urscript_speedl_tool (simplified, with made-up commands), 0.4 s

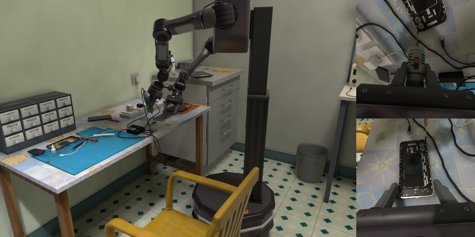R -71 586 1811, -36 70 -61, -86 0 51, 76. L -191 500 1682, -45 89 1, 40 21 -89, 34. Base. Camera 603, -1 33 94, 100 2 0

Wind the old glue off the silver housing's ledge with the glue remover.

right: speedl(in_tool([0.000, 0.000, 0.000, 0.00, 0.00, 0.00]), a=5)
right: rq_move(96)
left: speedl(in_tool([0.001, 0.021, -0.008, -0.02, -0.02, 0.01]), a=5)
left: rq_move(255)
set_base([0.000, 0.000, 0.000])
